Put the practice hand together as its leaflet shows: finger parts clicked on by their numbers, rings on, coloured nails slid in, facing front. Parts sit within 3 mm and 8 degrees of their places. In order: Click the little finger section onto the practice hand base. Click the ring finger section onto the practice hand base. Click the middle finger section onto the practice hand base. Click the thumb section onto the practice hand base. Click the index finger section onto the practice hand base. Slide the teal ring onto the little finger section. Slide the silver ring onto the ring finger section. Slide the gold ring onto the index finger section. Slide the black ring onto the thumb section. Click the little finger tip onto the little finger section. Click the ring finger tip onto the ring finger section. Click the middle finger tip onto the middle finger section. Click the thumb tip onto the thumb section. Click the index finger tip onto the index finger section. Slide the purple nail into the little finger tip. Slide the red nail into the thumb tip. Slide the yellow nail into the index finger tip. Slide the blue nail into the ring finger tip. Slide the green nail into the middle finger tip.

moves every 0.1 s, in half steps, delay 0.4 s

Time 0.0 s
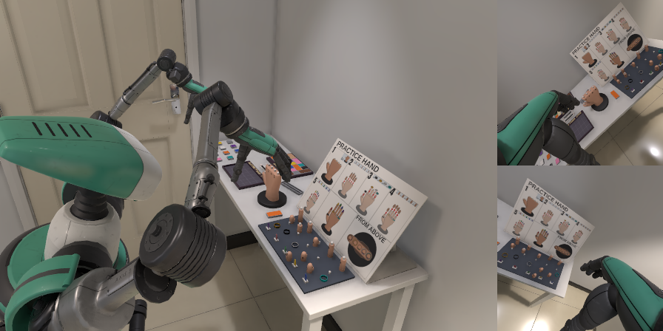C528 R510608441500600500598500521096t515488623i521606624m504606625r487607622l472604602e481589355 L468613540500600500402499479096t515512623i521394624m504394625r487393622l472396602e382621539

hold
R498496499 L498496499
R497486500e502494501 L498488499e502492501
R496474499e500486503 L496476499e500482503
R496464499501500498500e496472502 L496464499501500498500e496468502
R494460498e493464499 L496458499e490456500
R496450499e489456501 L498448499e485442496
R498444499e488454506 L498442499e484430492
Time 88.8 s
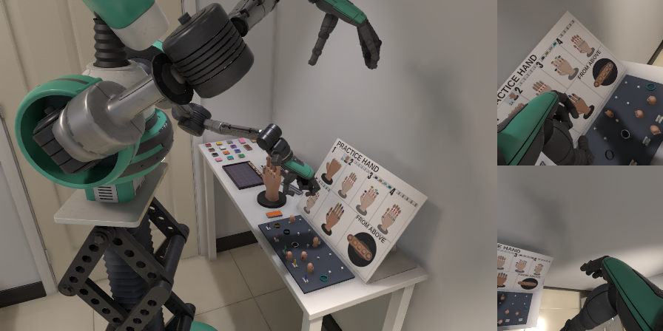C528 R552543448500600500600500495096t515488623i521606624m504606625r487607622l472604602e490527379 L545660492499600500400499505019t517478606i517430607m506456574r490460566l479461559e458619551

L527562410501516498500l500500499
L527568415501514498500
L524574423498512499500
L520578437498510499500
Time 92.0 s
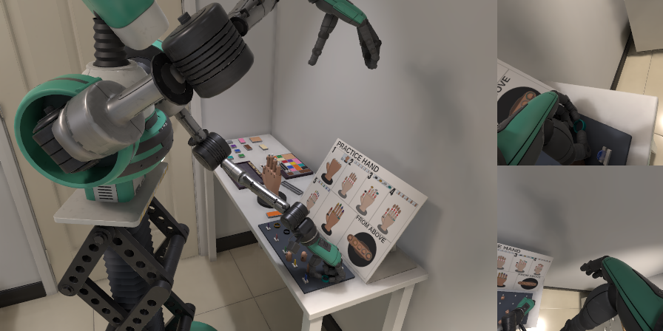C528 R552543448500600500600500495096t515488623i521606624m504606625r487607622l472604602e490527379 L560700447501600500405501532008t517469607i518436608m506456575r490460566l478461559e476627510

L497486501t500497500m500500497
L500478500t501496499i501504499m500500497r500500497
L500482500m500500497r500500497l500500498
L500490500m500500497l500500498
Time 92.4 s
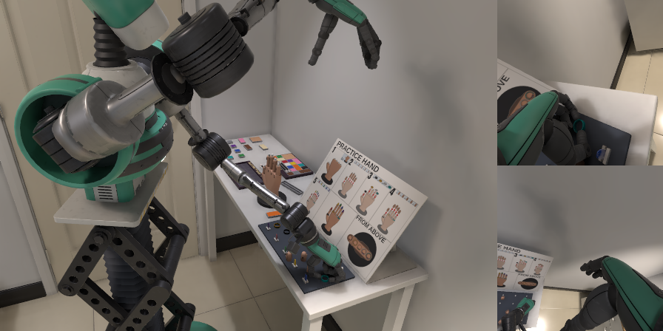C528 R552543448500600500600500495096t515488623i521606624m504606625r487607622l472604602e490527379 L559701447500600500405500532008t518469605i518435607m506456571r490460563l479461557e476627510

Li500504499m500500497r500499497l500500498
Lm500500497l500499498
Lt500496498m500500497r500499498
L499492502
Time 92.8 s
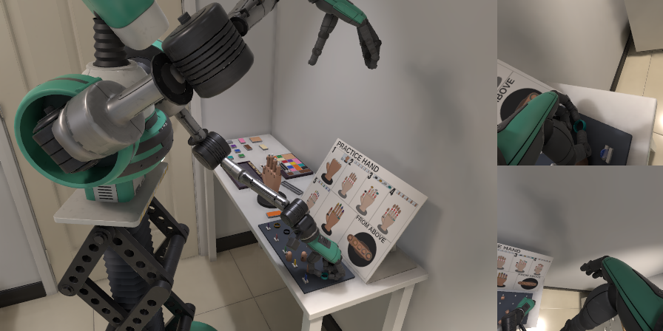C528 R552543448500600500600500495096t515488623i521606624m504606625r487607622l472604602e490527379 L559698447500600501405500532007t518469606i518436607m506456567r490460560l479460554e475627511

L498474506t500495498m500499499r500499499l500499499
L495454516
L489436536500498500500
L483428556500496500500r499499499
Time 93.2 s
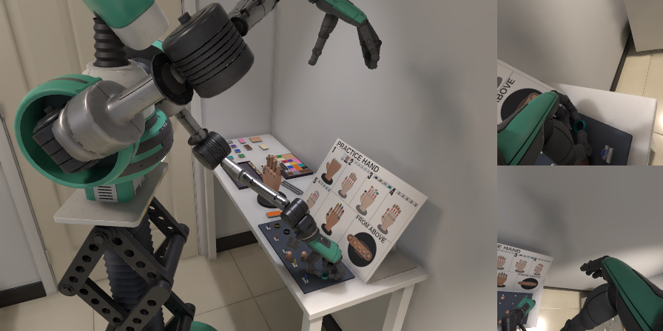C528 R552543448500600500600500495096t515488623i521606624m504606625r487607622l472604602e490527379 L559697447500600501405500532007t518469606i518437607m506456564r490459557l479459551e475627512

L478428574502494501500e481490581
L476434585501494503500
L473442592501494503500
L471448596499494502500
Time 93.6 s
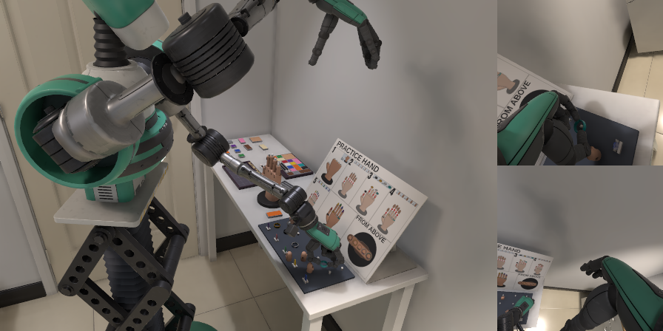C528 R552543448500600500600500495096t515488623i521606624m504606625r487607622l472604602e490527379 L558688452501600501405500531008t518469606i518436607m506455563r490458556l478458551e474627517

L470452597500494500500
L469456599502492501500
L471460600502492501500
L471464600501492503500
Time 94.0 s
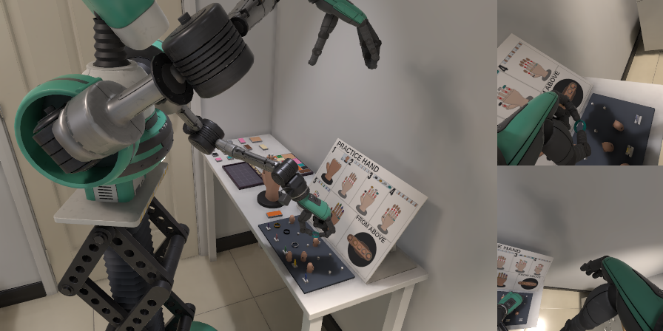C528 R552543448500600500600500495096t515488623i521606624m504606625r487607622l472604602e490527379 L553675469500600501404500526008t518469606i518436607m506455563r490457556l478458550e469625534

L470466602499494502500
L470468602499494502500e456430579
L470470605500492500500
L471472603502492501500
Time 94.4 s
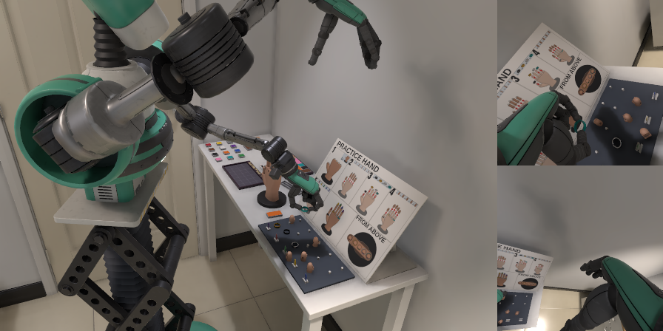C528 R552543448500600500600500495096t515488623i521606624m504606625r487607622l472604602e490527379 L547666489501600501402500521008t518469606i518436608m506455563r490457556l478458550e461619550

L470476602501492503500
L470478602499492502500
L472482599500492500500
L473486592500494500500
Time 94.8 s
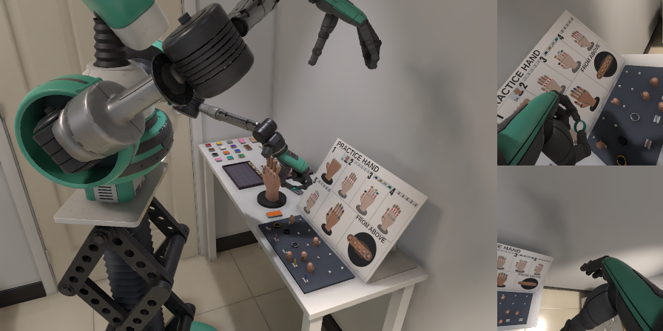C528 R552543448500600500600500495096t515488623i521606624m504606625r487607622l472604602e490527379 L542661507500600500401500517008t518469606i518436608m506455563r490457556l478458550e451606565

L475492586502494501500e532322506
L478498578501496503500
L482506565499496502500
L486512543499496502500
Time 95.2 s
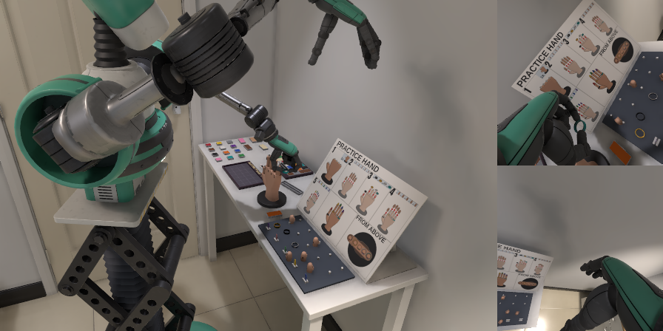C528 R552543448500600500600500495096t515488623i521606624m504606625r487607622l472604602e490527379 L535656530500600500401500510008t518469606i518436608m506455563r490457556l478458550e444582577

L493510522
hold
L500500500
hold
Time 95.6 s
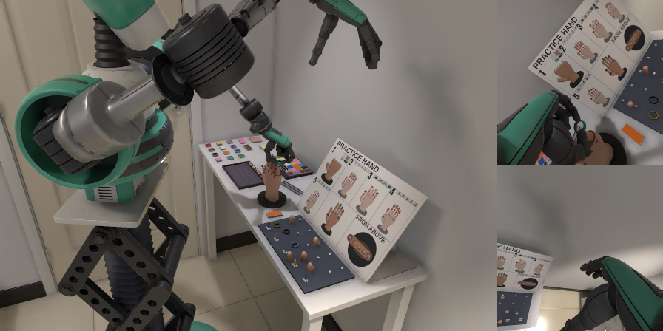C528 R552543448500600500600500495096t515488623i521606624m504606625r487607622l472604602e490527379 L531657545500600500400500508008t518469606i518436608m506455563r490457556l478458550e449555577

hold
L502502501501498503500
L503508502501496510500
L504512500500496512500
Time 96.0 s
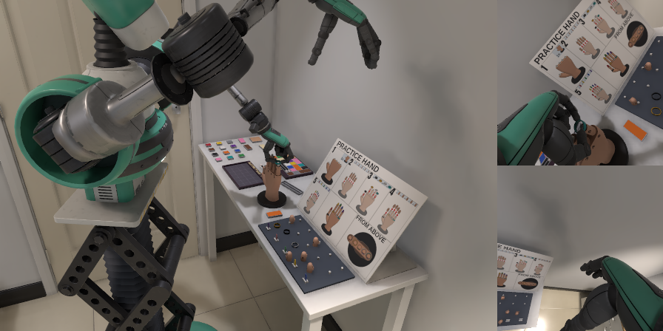C528 R552543448500600500600500495096t515488623i521606624m504606625r487607622l472604602e490527379 L531658547499600500400499507008t518469606i518436608m506455563r490457556l478458550e448554577

L503510499
L502506501499500502500
L500500500
hold
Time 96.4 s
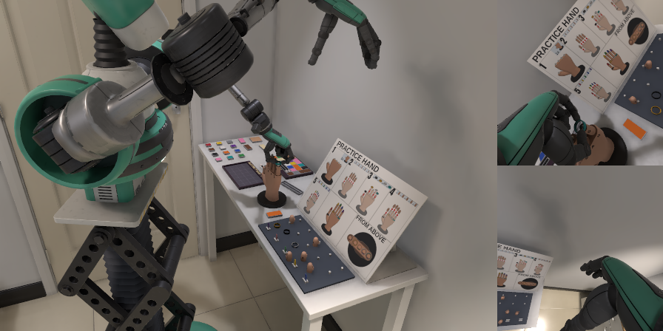C528 R552543448500600500600500495096t515488623i521606624m504606625r487607622l472604602e490527379 L531659547495600500400495505008t518469606i518436608m506455563r490457556l478458550e449555577

hold
L500500500
L500502500498500499500
L499506502494500498500
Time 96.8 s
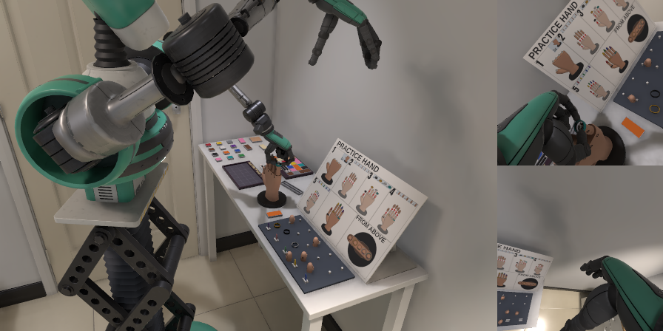C528 R552543448500600500600500495096t515488623i521606624m504606625r487607622l472604602e490527379 L531660547493600500400493505008t518469606i518436608m506455563r490457556l478458550e450557577

L499508502490500501500
L500510504486498507500e524482492
L502510501483498515500e543466485
L504510500481498519500e550470482
L506508499480496520500e526500493
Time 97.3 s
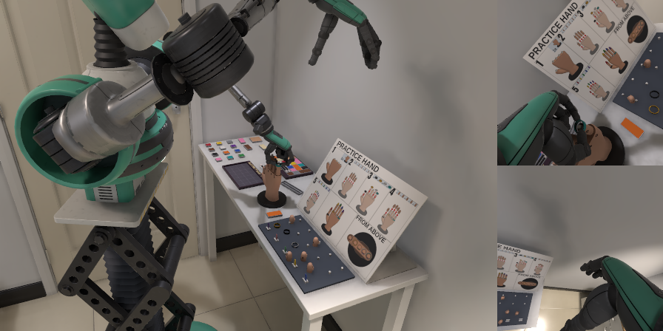C528 R552543448500600500600500495096t515488623i521606624m504606625r487607622l472604602e490527379 L531660547494600498400494505008t518469606i518436608m506455563r490457556l478458550e450557577

L504508498479496522500e501536506
L501512498482496517500e498540506
L500518500e510520499
L501524498496500502500e517510496
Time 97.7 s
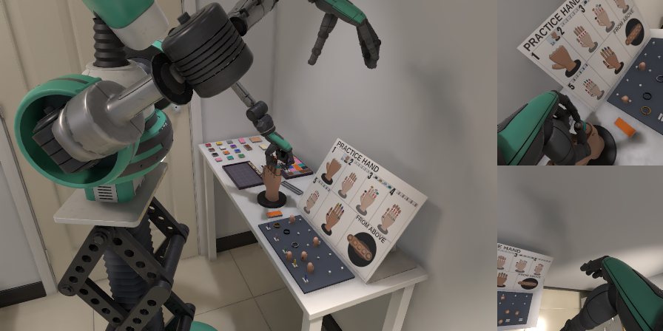C528 R552543448500600500600500495096t515488623i521606624m504606625r487607622l472604602e490527379 L531662547486598487401486505008t518469606i518436608m506455563r490457556l478458550e457553575

L502524497
L501518498
L501510498
hold
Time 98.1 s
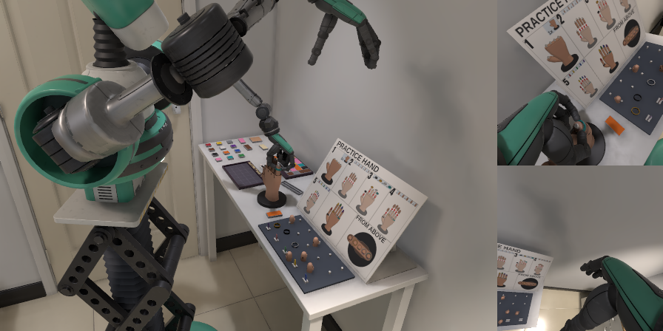C528 R551543448500600500600500495096t515488623i521606624m504606625r487607622l472604602e490527379 L531665547476594476403476504008t517469606i518437608m506455563r490457556l478458550e458558575

hold
Lt500495498
Lt500498499i500502499
Lt500501500i500499500
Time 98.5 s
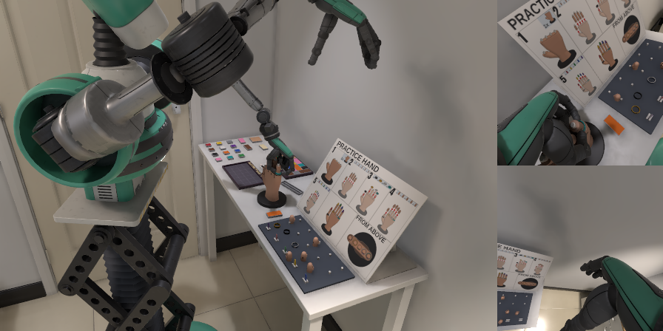C528 R552543448500600500600500495096t515488623i521606624m504606625r487607622l472604602e490527379 L530668547475594475403475505008t517469606i518437607m506455563r490457556l478458550e460559575

hold
Lt500502500i500498500
L500500500t500503500i500497500
Lt500504501i500496500
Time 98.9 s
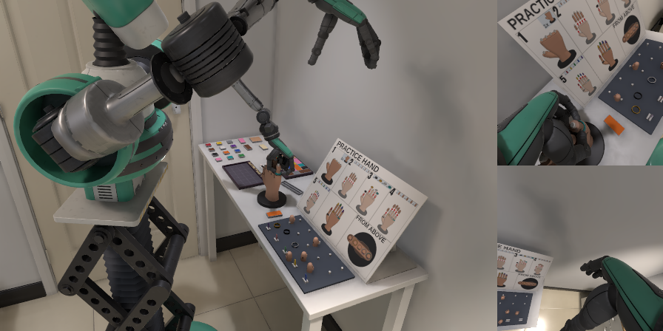C528 R551543448500600500600500495096t515488623i521606624m504606625r487607622l472604602e490527379 L531668547475594475403476505008t517470606i518437607m506455563r490457556l478458550e460559575

Lt500503500
Lm500501503r500501502l500501502
Lt500500499m500501507r500501504l500501503
Lm500502507r501503505l501502506
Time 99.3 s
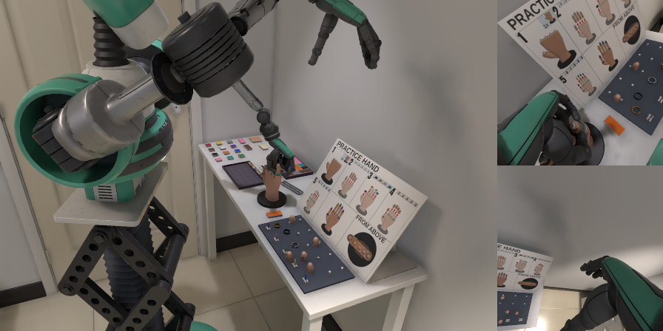C528 R552543448500600500600500495096t515488623i521606624m504606625r487607622l472604602e490527379 L531668547475594475403476505011t517472607i518435607m506455563r490457556l478458550e460559575

Lm500500506r500501506l501501504
Lm500500505
Lm500500502r500499503l500500502
Lm500500502r500500502
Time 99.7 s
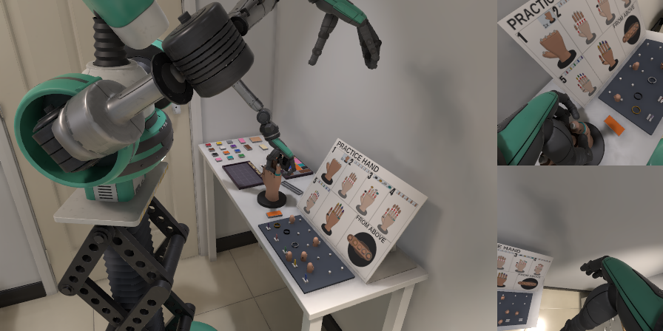C528 R552543448500600500600500495096t515488623i521606624m504606625r487607622l472604602e490527379 L531669547475594475403476505015t517475606i518432607m506456566r490458558l478459552e460559575

Lr500500502l500500502e493508503
Le487512506
L500496500t499502500i499497500e480518509
L500476500r500500501l500501501e467516510
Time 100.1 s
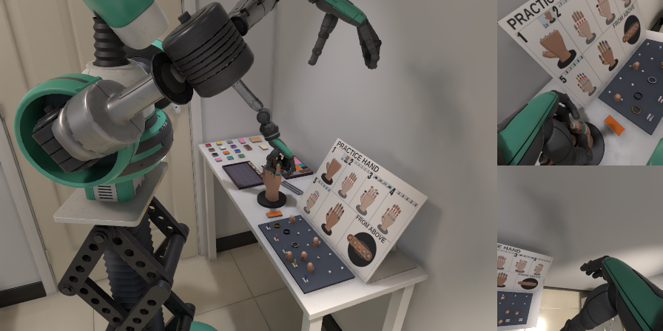C528 R552543448500600500600500495096t515488623i521606624m504606625r487607622l472604602e490527379 L531669547475594475403476505015t517474606i518432607m506457573r490459563l479460556e460559575

L498458499500498500500i499498500
L497444486504486498500t500501500m500500501
L500444471508474495500l501500501
L505452456510464492500e438582503
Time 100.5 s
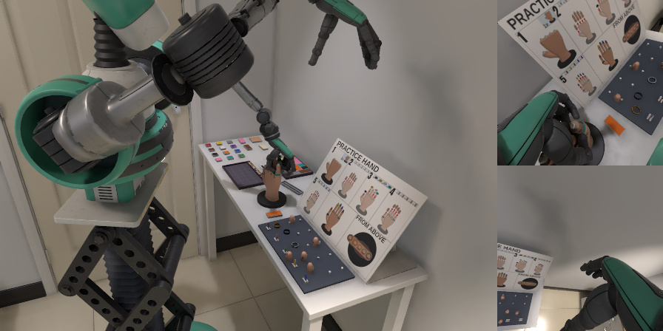C528 R552543448500600500600500495096t515488623i521606624m504606625r487607622l472604602e490527379 L531668547475594475403476505015t517475606i518432607m506457574r490460565l478460558e458561575

L507470449513456492500e479554496
L507486442514452493500e498564489
L510498433517446492500e507624467
L516508417519438493500
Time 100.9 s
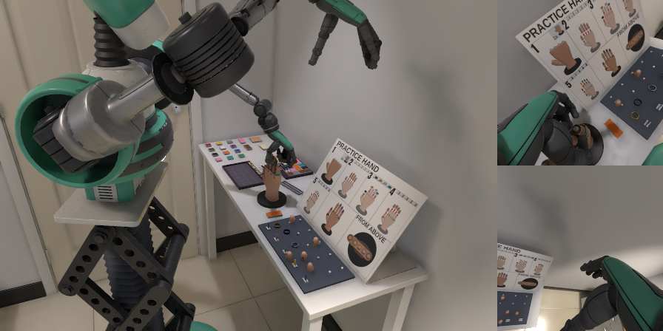C528 R552543448500600500600500495096t515488623i521606624m504606625r487607622l472604602e490527379 L531659544479595475403477496018t516477606i517429607m506457574r490460566l478461559e445570578

L519518405522434495500
L519526398523434498500
L518540395522440500500
L520550396518448502500
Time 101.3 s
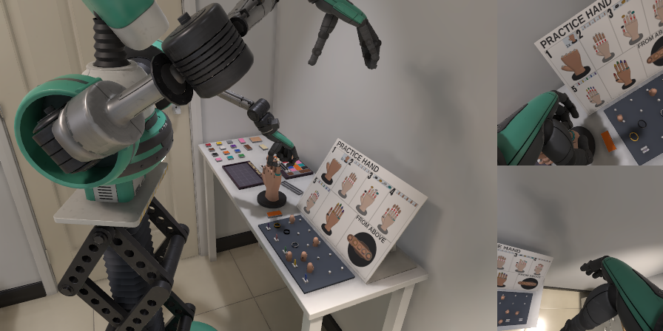C528 R552543448500600500600500495096t515488623i521606624m504606625r487607622l472604602e490527379 L533655532491598480408484463018t517477606i517429607m506457575r490460566l479461560e442587576

L518562399515460503500
L516570405511470502500
L514580416506482502500
L514588428e524518423
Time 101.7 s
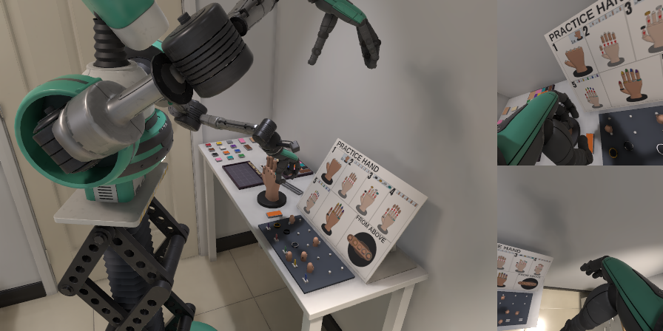C528 R552543448500600500600500495096t515488623i521606624m504606625r487607622l472604602e490527379 L538660513500600492433495426018t517477606i517429607m506457575r490460566l479461560e456617554

L511594443e515512440
L507596459e507510452
L504586476
L499568490
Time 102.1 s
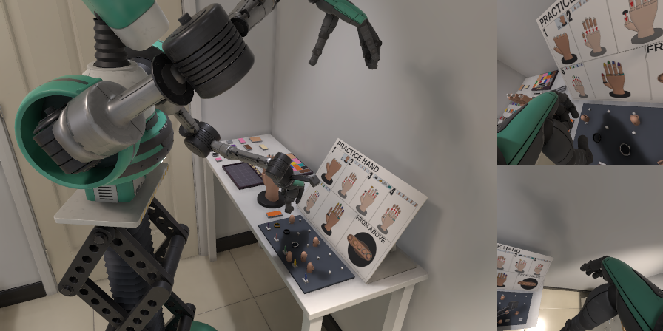C528 R552543448500600500600500495096t515488623i521606624m504606625r487607622l472604602e490527379 L541673494500600501451500413018t517477606i517429607m506457575r490460566l479461560e466628531

L498542499
hold
L499504502
hold
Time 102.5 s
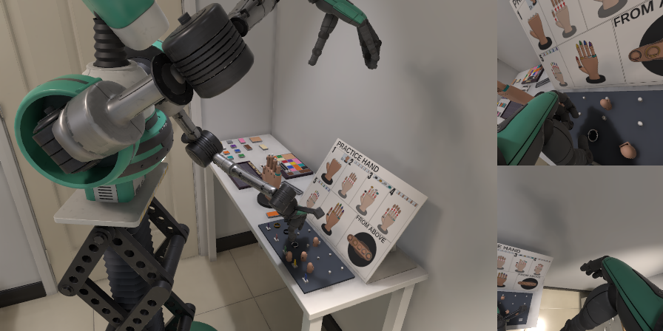C528 R552543448500600500600500495096t515488623i521606624m504606625r487607622l472604602e490527379 L543689485500600501452501412018t517477606i517429607m506457575r490460566l479461560e469630520

hold
L497512498
L495522497500498500500
L495524497
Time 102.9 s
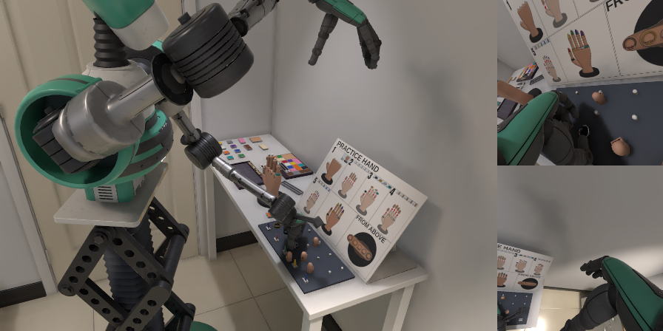C528 R552543448500600500600500495096t515488623i521606624m504606625r487607622l472604602e490527379 L543696484500600501451501413018t517477606i517429607m506457575r490460566l479461560e468631518

L498518499
L501512498
L500508500
L498508499
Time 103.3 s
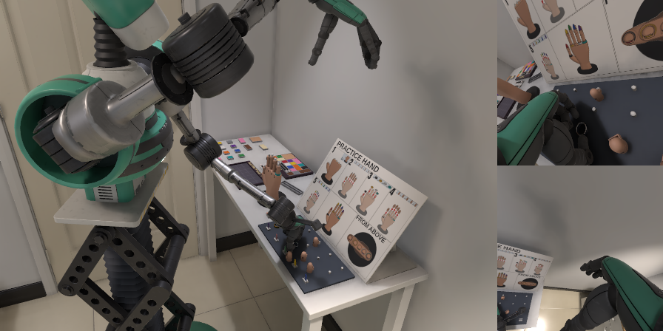C528 R552543448500600500600500495096t515488623i521606624m504606625r487607622l472604602e490527379 L543699484500600501452501412018t517477606i517429607m506457575r490460566l479461560e468631517

Lt501495500i501505501
Lt501489500i501510501
Li501511501
Lt500499500i500500501
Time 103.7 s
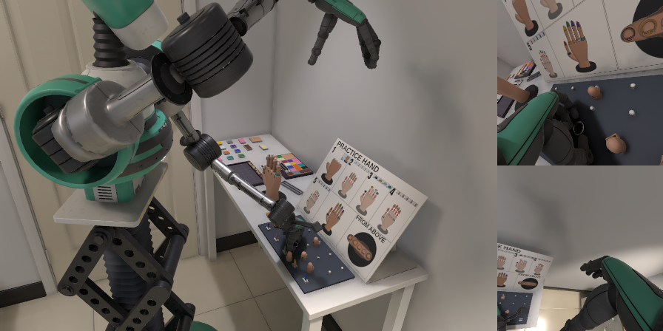C528 R551543448500600500600500495096t515488623i521606624m504606625r487607622l472604602e490527379 L543700484500600500452501412018t517477606i517430607m506457575r490460566l479461560e468631516

Lt500500499i500500499m500500497r500500498l500500498
Lt500499498i500501498r500500497
L497504501t500498500i500503500m500500497l501500497
L497496501m500500497r500500497l501500497
L498488499t500498500m500500497r500500497
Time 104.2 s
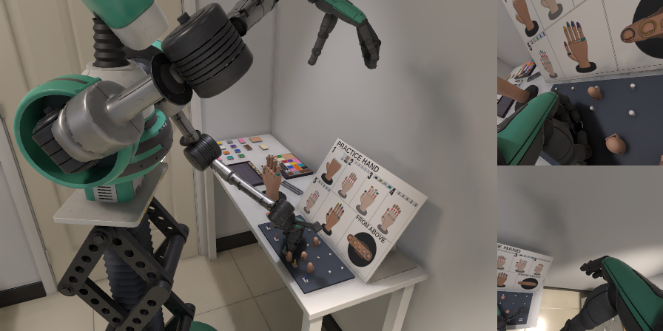C528 R551543448500600500600500495096t515488623i521606624m504606625r487607622l472604602e490527379 L543700484501600501452501412008t517470606i518436608m506457574r490460566l479461560e468631516

L500482500t501496499i501504499m500500497l500500498
L500480500i501504499m500500497r500500497l500500498
Lm500500497l500500498
Lm500500497r500499497l500499498
